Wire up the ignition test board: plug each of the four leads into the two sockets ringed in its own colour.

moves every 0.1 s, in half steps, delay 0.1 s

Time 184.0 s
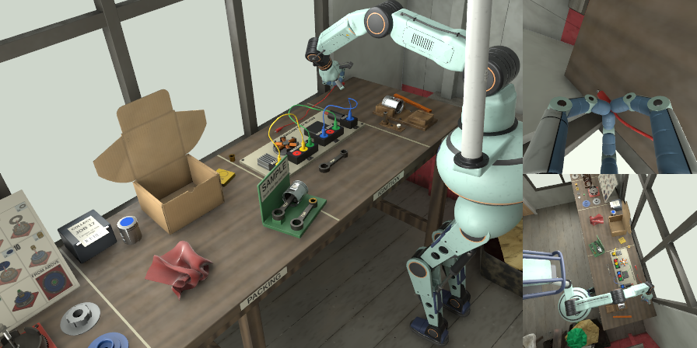C535 R566722717542581540440558445003t500492629i509504632m491503631e591627637

R502460505497480494500
R506442515495468488500
R513422526495454484500m507498496
R519406536494444481500
R527398542494440478500
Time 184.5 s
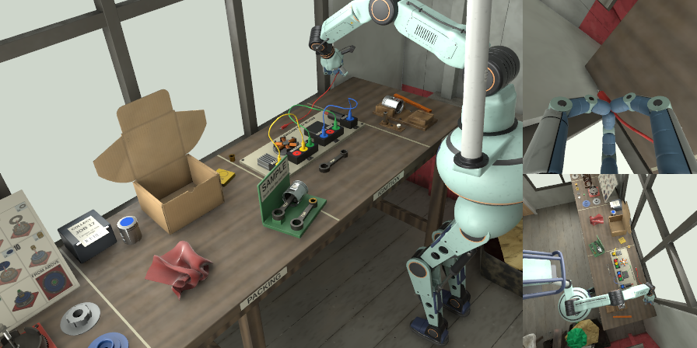C535 R567707722537579549465560428003t500492630i509504632m491503632e594616635

R534398546496440475500t500501500i494498496m507498496
R541398546498440474500
R548398542501440473500
R552400538503444470500
R557398534505444466500
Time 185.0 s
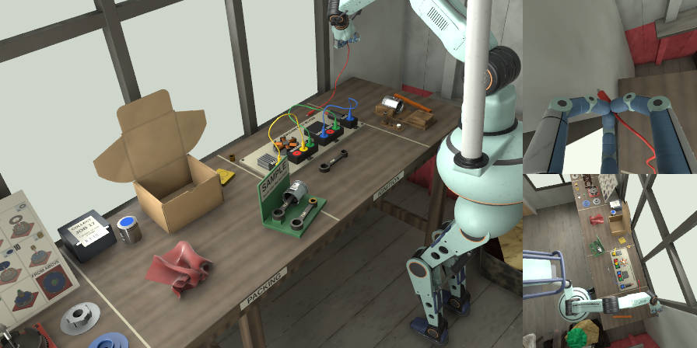C535 R577679734523573564524560423003t500492630i509504632m491503632e607596631

R558404527504444463500
R557410520506444460500
R554420509506444455500
R547432498505446453500
R535452485504446452500
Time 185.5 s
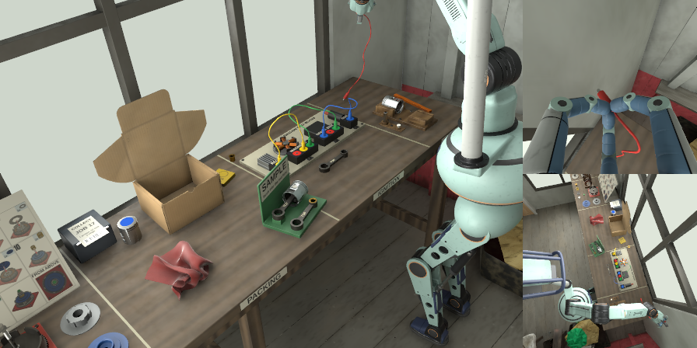C535 R592654740510564576578543454003t500492630i509504632m491503632e621579623

R523472471501448453500
R508494456497448452500
R496514445495448451500
R483530436493450455500
R475542429491454458500
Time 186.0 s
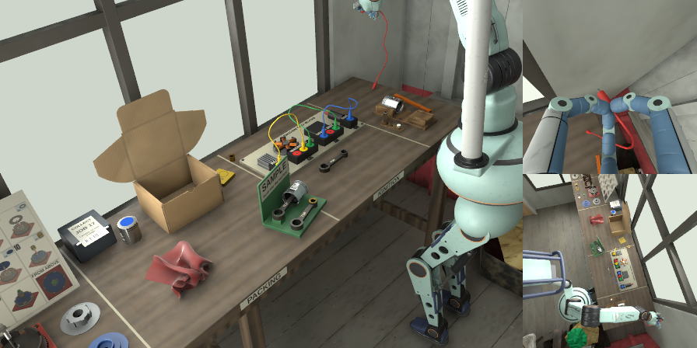C535 R595650731500562578600505496003t500492630i509504632m491503632e629570612

R471548425489456462500
R466552422489460466500
R462552420489464471500
R458556415488466475500
R455556411488472480500
